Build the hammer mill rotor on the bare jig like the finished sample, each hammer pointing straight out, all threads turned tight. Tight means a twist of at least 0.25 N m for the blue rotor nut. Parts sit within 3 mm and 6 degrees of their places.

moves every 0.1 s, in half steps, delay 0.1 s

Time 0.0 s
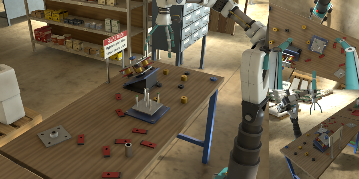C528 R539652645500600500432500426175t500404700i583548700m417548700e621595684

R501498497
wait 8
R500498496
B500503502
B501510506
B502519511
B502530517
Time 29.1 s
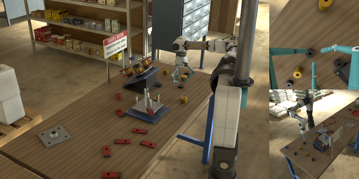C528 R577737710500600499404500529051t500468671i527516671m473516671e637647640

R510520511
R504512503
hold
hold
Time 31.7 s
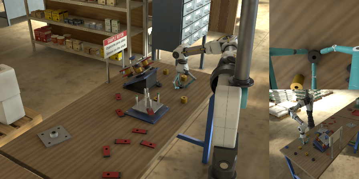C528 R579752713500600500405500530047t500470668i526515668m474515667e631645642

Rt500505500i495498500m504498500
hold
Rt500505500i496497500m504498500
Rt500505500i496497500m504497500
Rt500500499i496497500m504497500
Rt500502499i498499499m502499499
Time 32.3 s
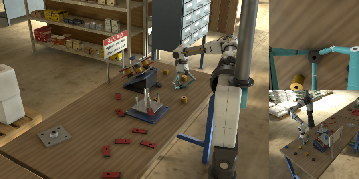C528 R579752713500600500405500530036t500476668i521512668m479513667e631645642

Rt500507496i493496495m507496496
Rt500513494i488493493m512493493
R498488492t500513493i486492492m514492492
R493470486
R475450468t500511495
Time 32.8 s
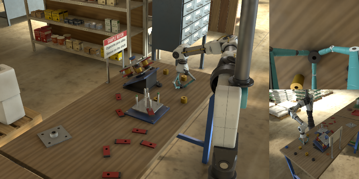C528 R579752713500600500405500530033t500478666i519511667m479513667e631646642

R450434442m514491492
R424424417t500509496i487493493m513491493
R407420401t500510495i486493492m514491492
R398418392
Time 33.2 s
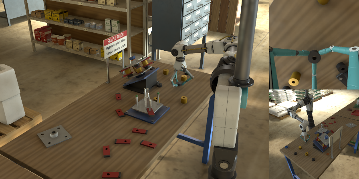C528 R573743706500600500405500530033t500478666i520511667m480513667e635646641

R394420388t500510496
R393422386
R393424386
R393424386
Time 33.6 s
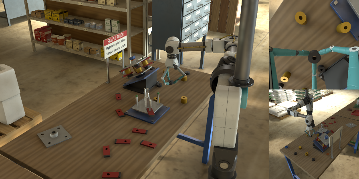C528 R556731689500600500405500530033t500478666i519511667m480513667e635645641

R393426386
R392426384
R390428385
R389432383
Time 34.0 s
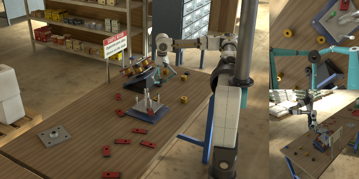C528 R541721674500600500405500530033t500478666i519511667m480513667e627642644

R389438383
R388446382
R387458378
R392482384i485494492m515490491
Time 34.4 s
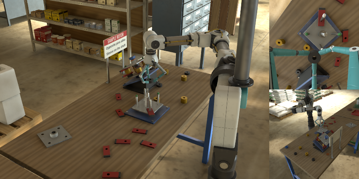C528 R521710653501600500405500530033t500478666i519511667m480513667e613637646

R403516397
R429542422
R457554450
R480550474
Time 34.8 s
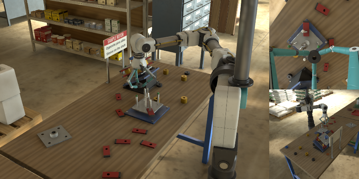C528 R505711637501600500405501530033t500478666i519511667m479513667e596635646

R495538489
R499522494
R501510497t500509497
R501502497
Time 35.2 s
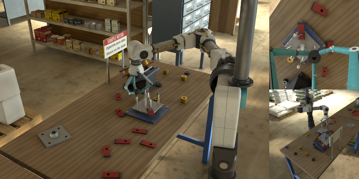C528 R503718634501600500405501530033t500478666i519511667m479513667e593636646

Re500478500
hold
hold
hold
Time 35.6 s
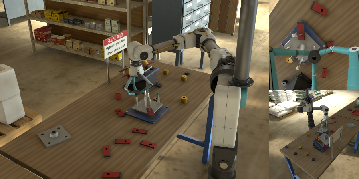C528 R503719634500600500405500530033t500478667i519511667m479512667e593634646

hold
hold
R503504496
R503516496
R503528496
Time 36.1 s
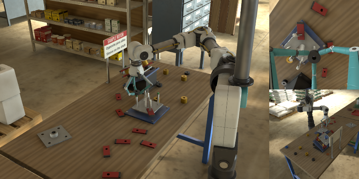C528 R503719634500600500405500530033t500478667i519511667m479512667e593634646

R501536497
R501550497
R501566497
R501576497
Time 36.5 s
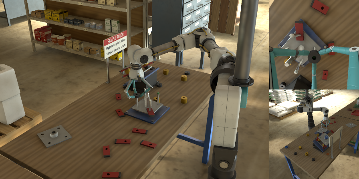C528 R503725634501600500405501530033t500478667i519511667m479512667e592635646

R503580496e484520499
R503570496501502502500
R503552496
R501530497
